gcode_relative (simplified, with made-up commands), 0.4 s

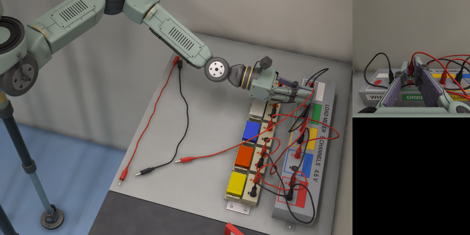R 981 13 106, 94 -32 -7, -32 -95 0, 12. Base. Camera 621 -873 1084, 1 64 -77, 100 -2 -1

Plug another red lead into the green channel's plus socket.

G91 G1 X-1.9 Y1.3 Z25.6 A0.0 B0.0 C0.0 S9.7
